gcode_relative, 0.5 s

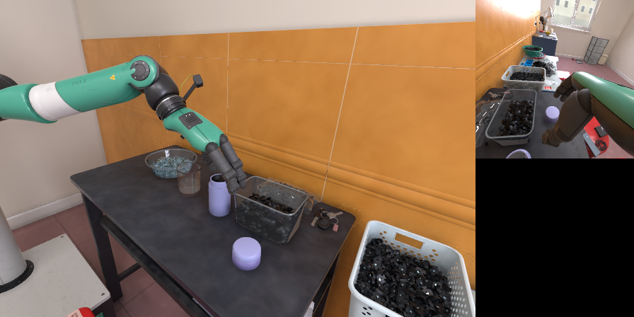R 665 404 185, 17 34 -92, 95 -30 7, 90, tips 21 2 153, 30 113 155, 6 113 155. Camera 980 58 428, -57 72 -40, 77 63 3

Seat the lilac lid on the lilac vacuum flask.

G91 G1 X79.7 Y-23.7 Z-68.3 A-8.8 B6.1 C17.2 S90.5
